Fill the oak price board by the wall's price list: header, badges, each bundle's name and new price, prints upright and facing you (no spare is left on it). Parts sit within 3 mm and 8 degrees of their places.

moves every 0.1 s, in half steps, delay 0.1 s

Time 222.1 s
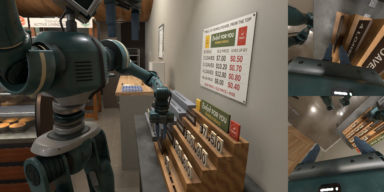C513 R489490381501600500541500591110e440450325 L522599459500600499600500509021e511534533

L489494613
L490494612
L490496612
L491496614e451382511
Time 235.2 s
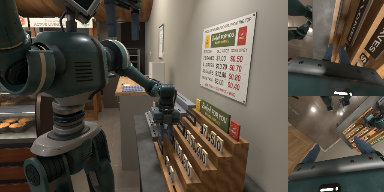C513 R489490381501600500541500591110e440450325 L526594445500600499600500508021e515547520

L497484610
L497486610
L497488610
L497488610
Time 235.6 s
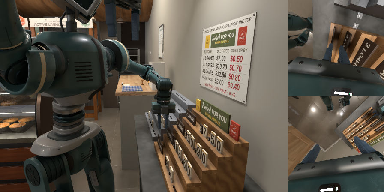C513 R489490381501600500541500591110e440450325 L525591469500600499600500508021e505524541

L497488610e454334519
L497488610
L498490611
L496492612
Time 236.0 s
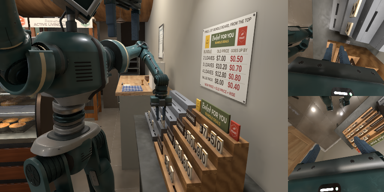C513 R489490381501600500541500591110e440450325 L524588493500600499600500508021e495489546

L497492610
L499492611
L498494611
L498496611
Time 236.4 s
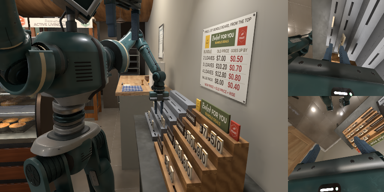C513 R489490381501600500541500591110e440450325 L524586517500600499600500509021e487471543

L497496610502500501500
L496498612
L496498612
L497500610500500500500
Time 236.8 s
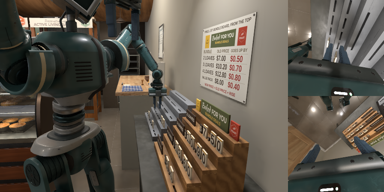C513 R489490381501600500541500591110e440450325 L523586541500600500600500509021e480469544

L497500610
L497500610
L497502610
L498504611
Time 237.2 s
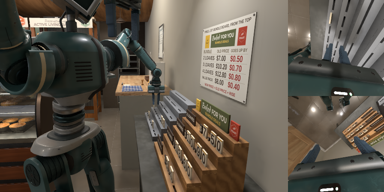C513 R489490381501600500541500591110e440450325 L522585565500600500600500510021e474475548

L499504609
L498504606
L498506602501500498500
L497510587
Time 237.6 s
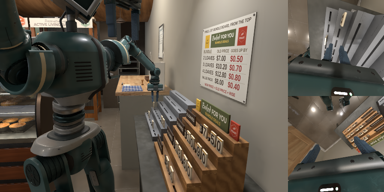C513 R489490381501600500541500591110e440450325 L521586588500600500600500509021e475486551

L498512568
L500512545
L500510528
hold
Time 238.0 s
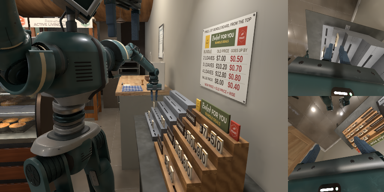C513 R489490381501600500541500591110e440450325 L521589603501600500600500509021e480496553

hold
hold
hold
hold
L499512502
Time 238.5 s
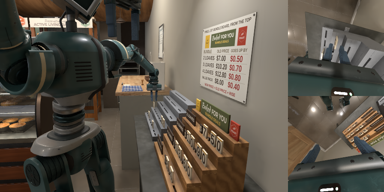C513 R489490381501600500541500591110e440450325 L521589605500600500600500509021e481497552

L499522504502500501500
L499532502
L500534500
L500526500
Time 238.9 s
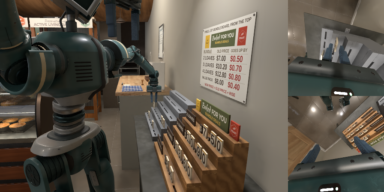C513 R489490381501600500541500591110e440450325 L521593605500600501600500509021e483500552

L500516500500502500478
L499508502
L500504500
L500502500
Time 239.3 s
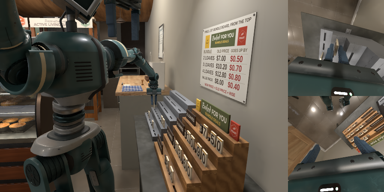C513 R489490381501600500541500591110e440450325 L521597605500600501600500509012e485503552

hold
hold
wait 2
L500490500
L501476498
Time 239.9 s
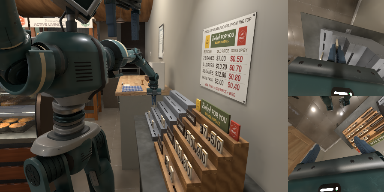C513 R489490381501600500541500591110e440450325 L521598605500600501600500509004e485503552

L499458491
L499446480
L499454457e468444501
L502472432
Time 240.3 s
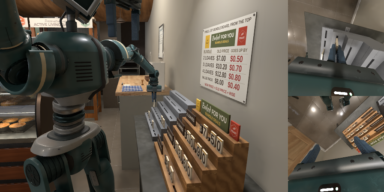C513 R489490381501600500541500591110e440450325 L521590603500600501600500509004e480496553

L503490409499500502500
L504498394
L503502386
L501502385
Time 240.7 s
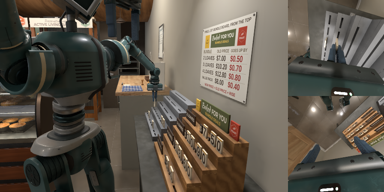C513 R489490381501600500541500591110e440450325 L521586585500600502600500509004e474484551

L501502385e509458482
L502502387
L502502387
L503502386
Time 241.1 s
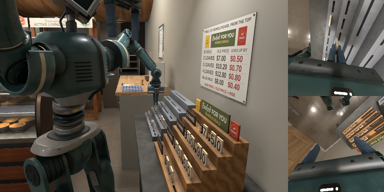C513 R489490381501600500541500591110e440450325 L522586561500600501600500508004e475474547

L503502386
L502502387
L502502387
L502502387499498497500
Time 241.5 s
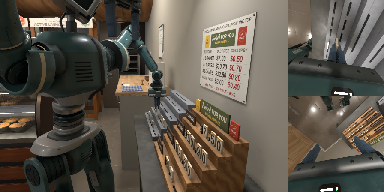C513 R489490381501600500541500591110e440450325 L523587536500600501600500508004e481470543

L504502388497498497500
L505504386495500496500
L505502386496500494500
L505502386496500494500
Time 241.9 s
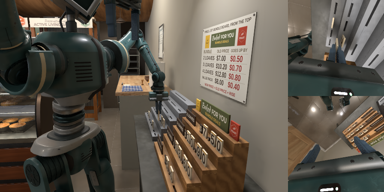C513 R489490381501600500541500591110e440450325 L524587511502600499600498508004e489473543

L505502386496498494500
L505502386496498494500
L505502386496500494500
L506502389496500494500
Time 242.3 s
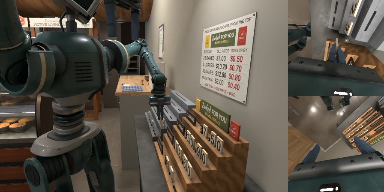C513 R489490381501600500541500591110e440450325 L524588487506600496599494509004e497492546

L505502386496500494500
L505502386496500494500e545666438
L505502386496500494500
L505502386496502494500
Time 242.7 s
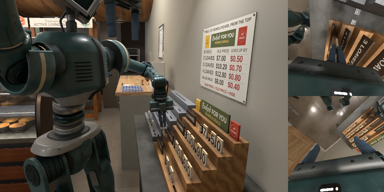C513 R489490381501600500541500591110e440450325 L526588462510599493599490509004e506527539

L503502386
L503502386497500497500
L503502386497500497500
L503502386497500497500
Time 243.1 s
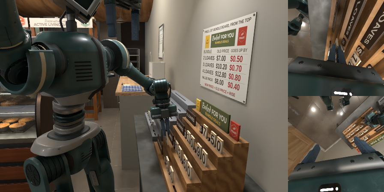C513 R489490381501600500541500591110e440449325 L527589438514599491599487509004e515550516

L503500386
L503500386
L502502387
L501504391
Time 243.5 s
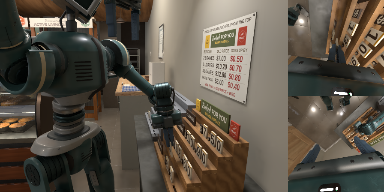C513 R489490381501600500541500591110e440449325 L528589413515598490599486509004e521558489

L501512406
L502522426
L503540454
L500552477
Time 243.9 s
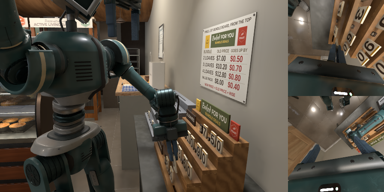C513 R489490381501600500541500591110e440449325 L528592392515598491599486509004e521558470

L501546492
L501528498
L500514500
L499506502
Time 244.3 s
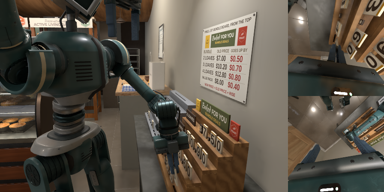C513 R489490381501600500541500591110e440449325 L528600389515598490599486509004e519561468

hold
hold
hold
L500502500
L500506500
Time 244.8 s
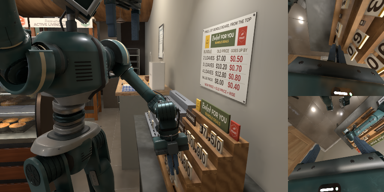C513 R489490381501600500541500591110e440449325 L528601389515598490599486509004e519561469

L499510502
L499512502
L500512500
L500510500502500501500
